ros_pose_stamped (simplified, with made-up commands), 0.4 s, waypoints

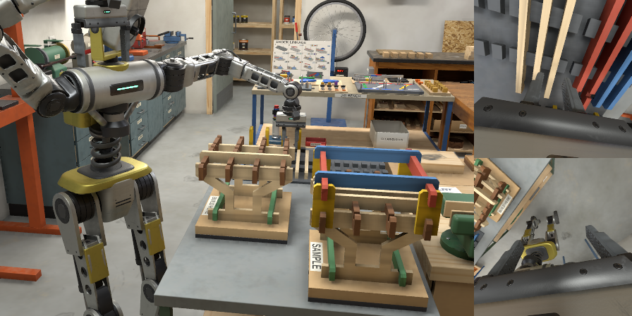R 300 -200 491, 0 0 -100, 0 -100 0, 110. L 250 637 81, 0 0 -100, -83 -55 0, 33. Base. Camera 1329 -901 661, -62 71 -32, 75 66 1
right_pose: {position: {x: 0.3003, y: -0.2001, z: 0.4908}, orientation: {x: -1.000, y: 0.000, z: 0.000, w: 0.000}}
right_gripper: {position: 0.1100}
left_pose: {position: {x: 0.2499, y: 0.6375, z: 0.0805}, orientation: {x: -0.881, y: 0.473, z: 0.000, w: 0.001}}
left_gripper: {position: 0.0332}
base: {forward: 0.0000, left: 0.0000, turn_left: 0.000}

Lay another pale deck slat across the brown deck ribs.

right_pose: {position: {x: 0.3004, y: -0.1997, z: 0.4906}, orientation: {x: -1.000, y: 0.000, z: 0.000, w: 0.000}}
left_pose: {position: {x: 0.2772, y: 0.5976, z: 0.0523}, orientation: {x: -0.879, y: 0.476, z: -0.001, w: 0.001}}
left_gripper: {position: 0.0252}
